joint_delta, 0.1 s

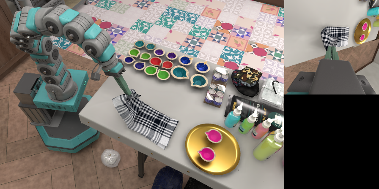R joints 1 0 14 18 -35 27 -74, 513 -232 150, 44 -17 -88, 78 -42 46, 2. Torso joints 207. Camera 642 -753 856, -8 59 -80, 99 14 0

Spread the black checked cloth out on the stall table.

R550468506546474465520498
